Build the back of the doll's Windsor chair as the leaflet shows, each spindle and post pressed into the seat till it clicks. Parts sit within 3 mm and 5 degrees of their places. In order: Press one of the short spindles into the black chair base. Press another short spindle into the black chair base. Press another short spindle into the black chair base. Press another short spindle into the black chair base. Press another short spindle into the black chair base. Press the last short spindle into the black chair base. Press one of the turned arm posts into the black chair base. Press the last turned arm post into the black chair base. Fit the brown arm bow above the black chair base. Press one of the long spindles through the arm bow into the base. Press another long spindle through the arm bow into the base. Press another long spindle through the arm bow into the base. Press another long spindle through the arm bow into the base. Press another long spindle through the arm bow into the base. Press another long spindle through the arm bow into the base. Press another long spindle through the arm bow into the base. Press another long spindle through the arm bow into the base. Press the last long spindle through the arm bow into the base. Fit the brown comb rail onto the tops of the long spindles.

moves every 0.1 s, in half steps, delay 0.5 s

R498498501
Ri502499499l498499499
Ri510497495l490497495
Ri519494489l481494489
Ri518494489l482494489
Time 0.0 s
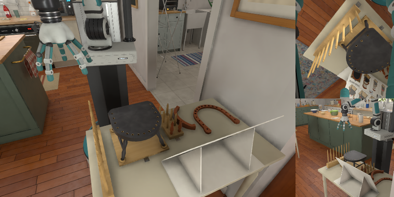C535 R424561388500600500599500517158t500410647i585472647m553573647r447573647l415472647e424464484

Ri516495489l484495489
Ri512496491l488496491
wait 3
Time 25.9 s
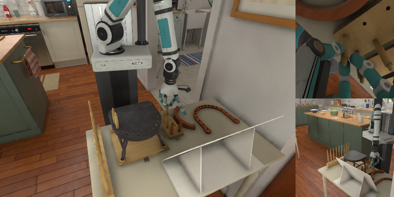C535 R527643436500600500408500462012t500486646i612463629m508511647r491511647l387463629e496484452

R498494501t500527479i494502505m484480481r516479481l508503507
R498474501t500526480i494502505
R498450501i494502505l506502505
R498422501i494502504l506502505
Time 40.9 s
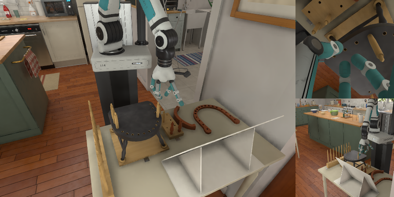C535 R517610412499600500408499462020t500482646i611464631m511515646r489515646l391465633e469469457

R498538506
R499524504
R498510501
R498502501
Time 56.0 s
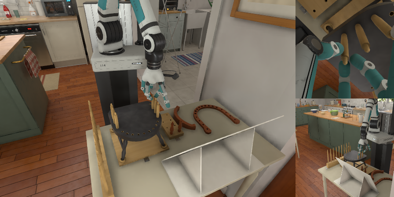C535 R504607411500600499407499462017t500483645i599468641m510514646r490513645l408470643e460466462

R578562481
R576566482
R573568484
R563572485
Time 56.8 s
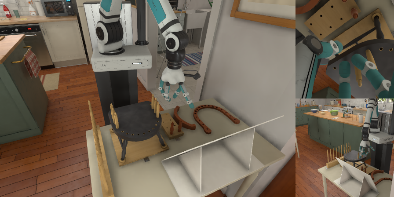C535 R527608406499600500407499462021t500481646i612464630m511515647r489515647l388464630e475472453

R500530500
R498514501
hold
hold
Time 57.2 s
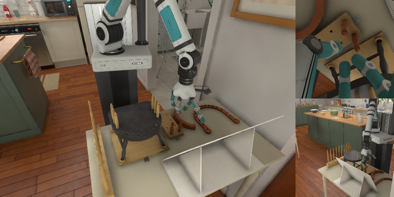C535 R540626403499600500407500462021t500481646i613463629m511515647r489515647l388464630e491485442

R498512501
R498528501
R499538502
R499538502t500501500m499498500r501499500
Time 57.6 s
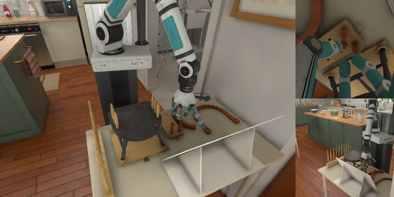C535 R540632402500600500407500462021t500481646i613463629m511515647r489515647l388464630e493487441

R498530501t500504500m497496500r503496500
R498518501m497495500
R498508501t500505500m497495500r503496500
Rt500505500m497495500r503496500
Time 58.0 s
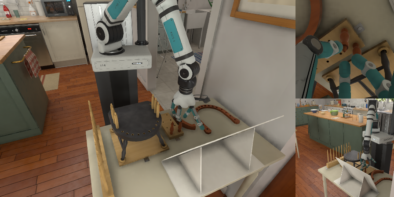C535 R540637403500600500407500462021t500481646i613463629m511515647r489515647l388464630e496490439

Rt500505497m497496497r503496497
Rt500515490i497501502m491488490r509488490l504501504
Rt500524481i494502505m485481482r514481483l506502505
Rt500526480i494502505m484480482r515479482l506502505
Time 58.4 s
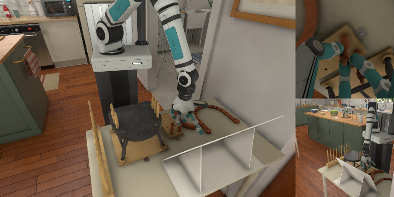C535 R540643403500600500407500462014t500485646i613463629m509512647r491512647l388464630e498494437

R498494501i494502505l506502505
R498476501t500520486i494502505m488484487r512483487l506502505
R498452501t500517489i494502505m489486489r511486489l506502505
R497424503i494502504l506502504
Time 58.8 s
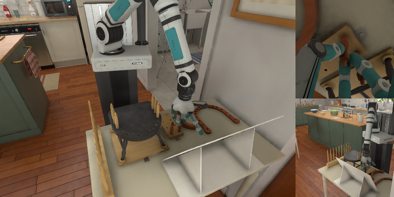C535 R540643403500600500407500462010t500487646i611464631m508510646r492511646l389464631e498494437

R495404505i494502504
R485396510t500519488m488486488r512484488
R473398515t500521485i495502503m486484486r513483486l504501502
R455410525t500524483m485482484r514481484l505502503
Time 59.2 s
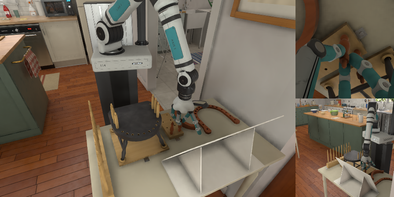C535 R540640403500600500407500462010t500487645i604466637m507510646r492511646l396466637e496490439

R438422534t500525482i496501502m484481483r515480483l505502503
R423440543i497501501l504501502
R413454548i497501501
R408466546i497501501l502501501
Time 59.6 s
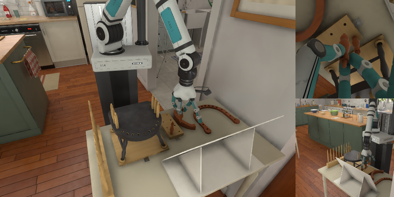C535 R538619404501600499407500462010t500487645i597468641m507510646r492511646l402468641e484478448

R404474543i497501501l502501501
R399476532
R397474518
R397474504
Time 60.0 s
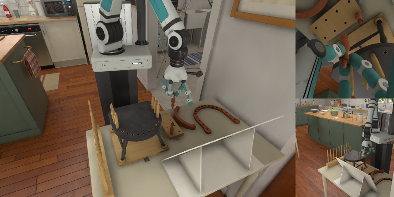C535 R524603412501600499407501462009t500487645i592470644m507510646r492511646l407470644e467467461

R397476489
R400476471
R401476459
R404480450
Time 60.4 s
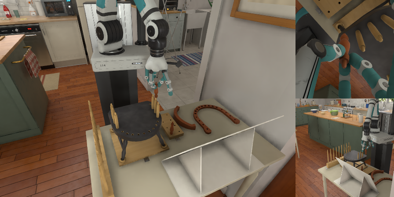C535 R503597420501600499407501462009t500487645i589471645m507510646r492511646l409471645e450463475

R408488445
R412508446499498504500
R419528450
R442544463499500504500
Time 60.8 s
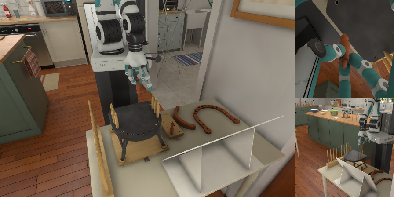C535 R481592416501600500407501462009t500487645i589471645m507510646r492511646l409471645e443463485

R465552477
R482546489t500524482m483482483r516480482l502500500
R493530496
R498514501
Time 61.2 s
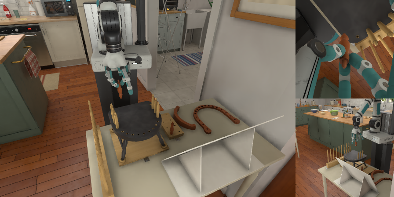C535 R461592405501600500408501462009t500487645i589471645m507510646r492511646l409471645e446463479

R498504501499500502500
hold
hold
R498508499
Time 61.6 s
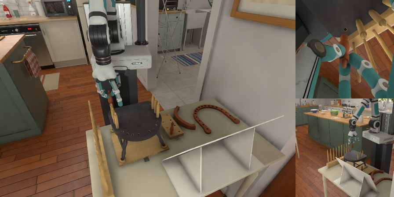C535 R455602401500600500408500462009t500487645i589471645m507510646r492511646l411471645e447463468

R498518499499500502500
R498520499
R498518499
R498516499
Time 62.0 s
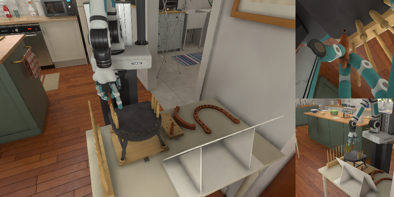C535 R455603401499600500408499462009t500488645i589471645m507510646r492511646l412471645e447463467

R498516501
R499518502
R498518501
R498514501
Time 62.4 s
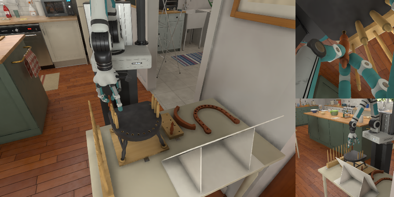C535 R455607400498600500408498462009t500488645i589471645m507510646r492511646l412471645e448464463

R498514501
R499516502
R498514501t500524482m486480483r515480483
R498502501500500500500
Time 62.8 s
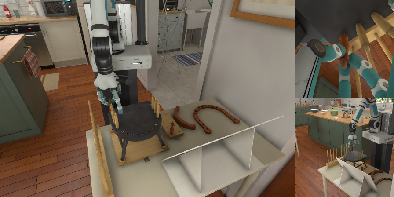C535 R455611400498600500408498462009t500488645i589471645m507510646r492511646l412471645e448465459

R498492501
R498490501
Rt500522484m486482485r513482485
Rt500525482m485480483r515480483
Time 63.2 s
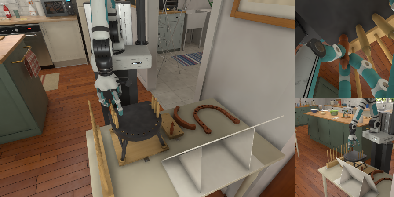C535 R455611400498600499408498462009t500488644i589471645m507510646r492511646l412471645e448465458

hold
Rt500519487m488485488r512484488
R498496501t500507496m496495496r504494496
R498498501t500499500m500501500r500501500
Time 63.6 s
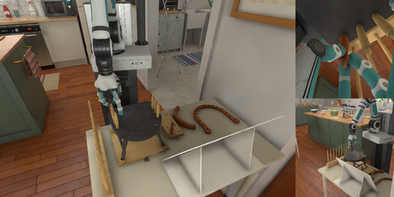C535 R455611400498600499408498462010t500487645i589471645m507510646r492511646l412471645e448465459

hold
Rt500500499m500500499r500501499
Rt500500499m500500499r500500499
Rt500499500i503499499m502502500r499502500l497499499
R498496501t500498500r498502500
R498476501501500496500r499501500
R498452501m500501500
R504426501501500496500i510497494m501502500r500501500l489497494
R514408502501500498500t500499501i513496492r499501501l485495491
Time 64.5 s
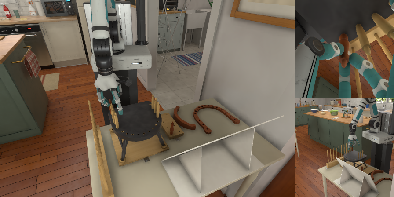C535 R455611400498600499408498462014t500484645i589471645m509511646r491513646l412471645e448465459

R541414501i513496492l485495490
R571436499t500499501i511496491l489496491
R592468497i509497493m500501500l492498494
R603494496
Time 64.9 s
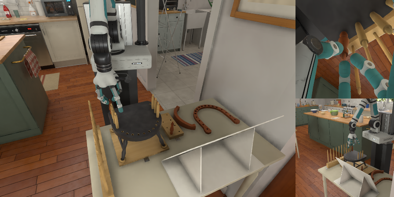C535 R455603400500600499408499462018t500483645i592470644m510513646r490514646l408470644e447463469

R605510497i504499497l497499497
R607516497
R607516497
R607516497
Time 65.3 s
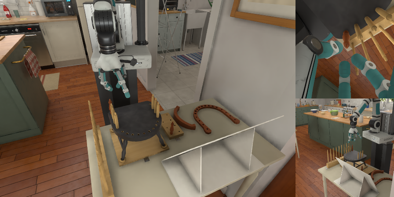C535 R466587400500600499408499462021t500481646i607465634m511515646r489515647l392464633e446463478

R607516497
R604520499
R596538498
R586558498
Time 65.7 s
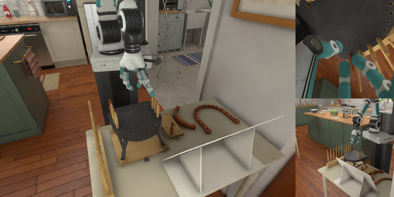C535 R490589399499600500408499462022t500481646i613464629m511515646r489515647l388463629e452464468

R567578498
R548594501
R529602500
R516600501
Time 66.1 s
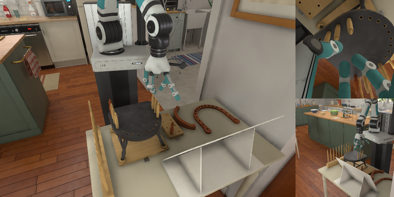C535 R511592399499600500408499462022t500481646i613464629m511515646r489515647l388463629e461466461

R508586502
R503570503
R501552502
R499534502
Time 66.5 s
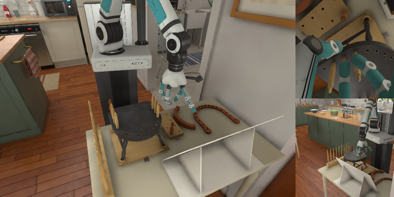C535 R527611398499600500408499462022t500481646i613464629m511515646r489515647l388463629e479476447

R498516501
hold
hold
hold
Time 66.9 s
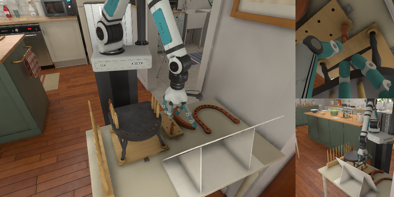C535 R529629398500600500408500462022t500481646i613464629m511515646r489515647l388463629e487484439

R498512501
R496528501
R498536501
R498536501t500501500m499499500r502499500
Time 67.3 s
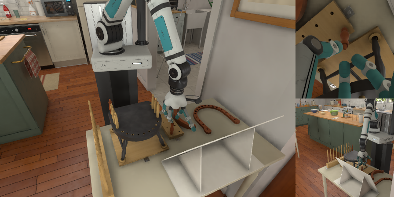C535 R529632398500600500408500462022t500481646i613464629m511515646r489515647l388463629e488485438

R498528501t500505500m498496500r503496500
R498518501r503496500
R498508501t500505500m497496500r503495500
R498502501t500505500m497496500r503495500
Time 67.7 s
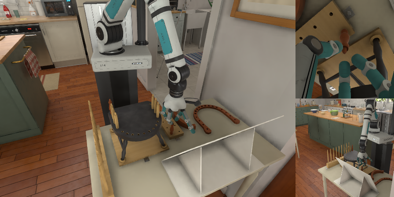C535 R529638398500600500408500462022t500481646i613464629m511515646r489515647l388463629e490488436

Rt500505497m497496498r503496497l500500501
Rt500516489i497500502m491489491r509488490l503501503
R499500502t500525481i494501505m486481484r515481483l506502505
Rt500527480i494502505m485480482r516479482l506502505
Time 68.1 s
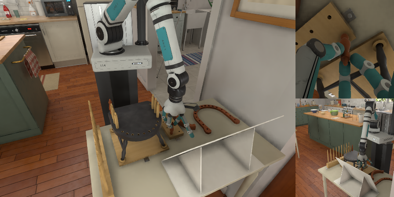C535 R529643398500600500408500462014t500486647i613464629m509512647r491512647l388463629e492491434

Rt500525481i494502505l506502505
Ri494502505r516480482l506502505
R498486501i494502505l506502505
R498468501i494502504l506502504
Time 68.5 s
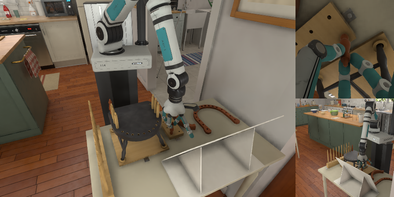C535 R529643398500600500408500462010t500488646i610464632m508511646r492510646l390464631e492492434

R498444501i495502503r516481483l506502504
R497420503l506502504
R492408514i496502503l507502504
R481410530i494502503
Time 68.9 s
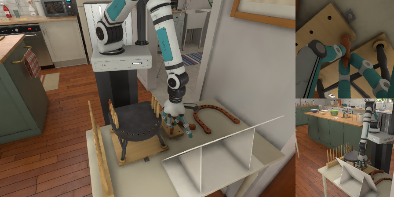C535 R529642398500600500408500462009t500488645i603466638m508511646r492510646l397466637e492491434

R470420548
R462430560i498500501l503501502
R453438562i497501501l503501502
R442440556
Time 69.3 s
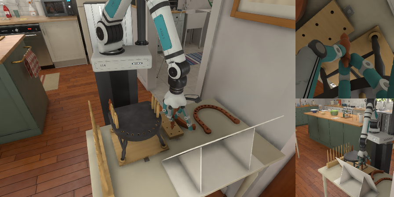C535 R529626399500600499408500462009t500488645i598468641m508511646r492510646l404469642e485481442

R434442543t500524482r517481482l500501500
R429446532501500502500
R433464523
R444490515
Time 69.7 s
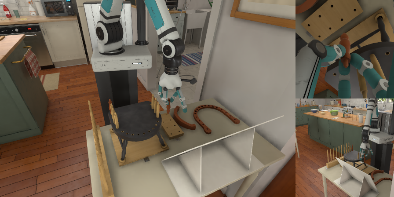C535 R521610411501600499408500462009t500488645i593470644m508511646r492510646l409470644e471470456

R462512508i499500500m485480482l501500500
R480520503499500502500
R491518502499500504500
hold
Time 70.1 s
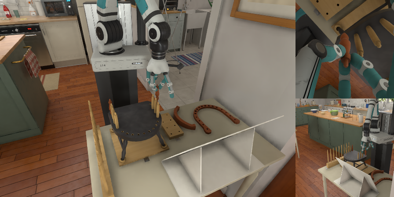C535 R506599419500600499408500462009t500488645i590471645m508511646r492510646l409471645e456464469

hold
hold
R499506502
R499516502498500501500
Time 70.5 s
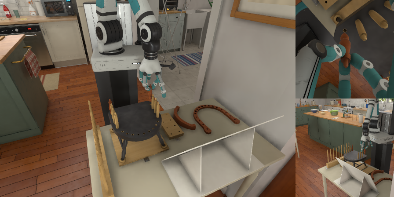C535 R501603420499600499408498462009t500488645i589471645m508511646r492510646l410471645e455464469

R499518502
R498516499
R496516499
R498518499
